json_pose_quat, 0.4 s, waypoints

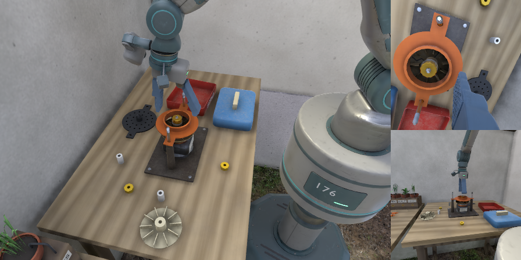R 285 -496 176, 5 -13 -99, 32 -94 14, 90. Base. Camera 711 -124 620, -61 -38 -69, -52 85 0
{"arm": {"position": [0.285, -0.496, 0.176], "rotation": [0.068, 0.984, 0.163, 0.014], "gripper": 0.090}, "base": [0.000, 0.000, 0.000]}

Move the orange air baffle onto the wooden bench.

{"arm": {"position": [0.280, -0.496, 0.131], "rotation": [0.069, 0.984, 0.162, 0.012]}}
